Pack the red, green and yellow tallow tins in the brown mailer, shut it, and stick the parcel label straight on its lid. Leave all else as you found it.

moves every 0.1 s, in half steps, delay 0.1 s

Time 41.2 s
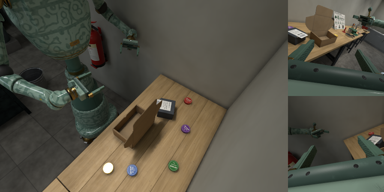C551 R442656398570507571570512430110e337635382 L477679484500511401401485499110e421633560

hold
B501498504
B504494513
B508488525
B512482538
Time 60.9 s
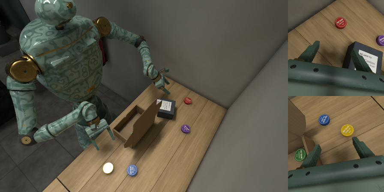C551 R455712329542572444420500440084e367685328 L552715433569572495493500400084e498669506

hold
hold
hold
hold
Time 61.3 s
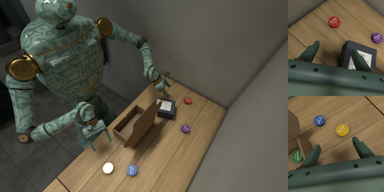C551 R453712328541572443418500442084e366685329 L553714431569572493491500400084e499669505

hold
R501508491 L509500508
R502518479 L524502516
R502534460 L546510519
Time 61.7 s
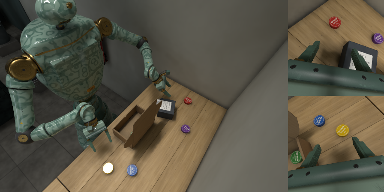C551 R453714327541572443419500442084e366685329 L554715432569572493491500400084e499668505

R504546446 L564520518
R507548443 L583534510
R505542450 L596542498499502498500
R503528468 L591544490
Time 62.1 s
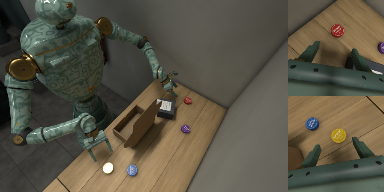C551 R455723316540572443418500442084e363681325 L570720435569572494491500400084e501667504

R500512485500500500500 L577540486
R499504496 L555528489
R500500500 L533516492
L513506496
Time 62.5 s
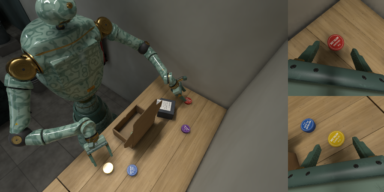C551 R455726313540572443418500442084e363680324 L585728432569572493490500400084e503669492

hold
L500500500
hold
hold
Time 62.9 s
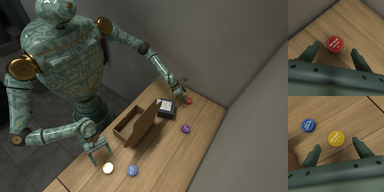C551 R455726313540572443418500442084e363680324 L586729432569572493490500401084e504669490

L508516500
L517534501
L529546497
L535550498
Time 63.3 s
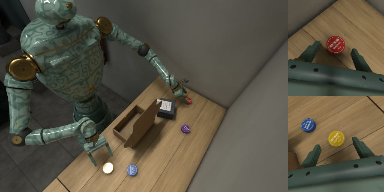C551 R455726313540572443418500442084e363680324 L589734432569572493490500400084e504670487

L527538498
L516520497500500500469
L506506500
hold
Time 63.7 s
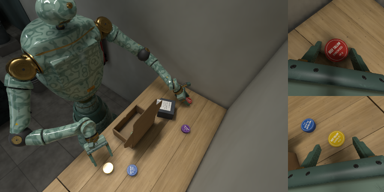C551 R455726313540572443418500442084e363680324 L594741431569572493490500401058e504671476

hold
L498498501
L496486501500500500491
L492470500
L476450497500502500500
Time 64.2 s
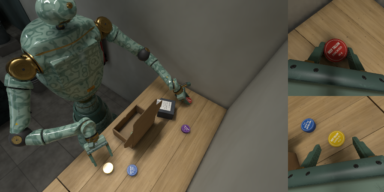C551 R455726313540572443418500442084e363680324 L593740432569572493490500401058e504671477

L456436493500506500500
L428434491500510500500
L406440494500514500500
L397446507500518500500
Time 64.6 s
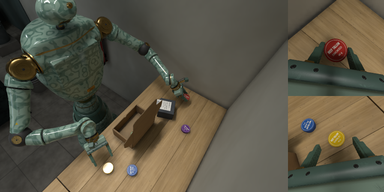C551 R455726313540572443418500442084e363680324 L581726430569572489485500401058e503668496

L394452516500518500500
L395464499501518502500
L397476471501518502500
L398488442500518500500
